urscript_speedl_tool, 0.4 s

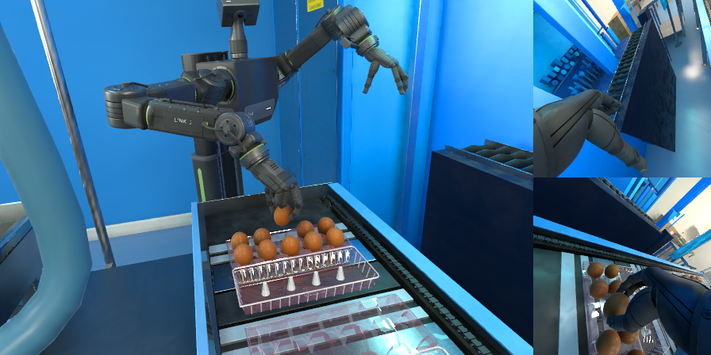R 14 326 641, 0 100 1, 85 1 -53, 34, tips 13 15 104, 20 62 105, 5 61 105, -8 35 47, -18 35 43. L 317 131 955, 0 100 0, -85 0 53, 81, tips 13 10 103, 18 -89 104, 3 -90 105, -11 -90 102, -24 -88 86. Camera 420, -2 36 93, 100 7 0

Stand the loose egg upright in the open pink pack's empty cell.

speedl(in_tool([0.000, 0.001, 0.019, 0.00, 0.00, 0.00]), a=5) # right
rq_move(195) # right
set_thumb([0.000, 0.000, 0.000]) # right
set_index([0.000, 0.000, 0.000]) # right
set_middle([0.000, 0.000, 0.000]) # right
set_ring([0.000, 0.000, 0.000]) # right
set_little([0.000, 0.000, 0.000]) # right
speedl(in_tool([0.000, 0.000, 0.000, 0.00, 0.00, 0.00]), a=5) # left
rq_move(0) # left
set_thumb([0.000, 0.000, 0.000]) # left
set_index([0.000, 0.000, 0.000]) # left
set_middle([0.000, 0.000, 0.000]) # left
set_ring([0.000, 0.000, 0.000]) # left
set_little([0.000, 0.000, 0.000]) # left
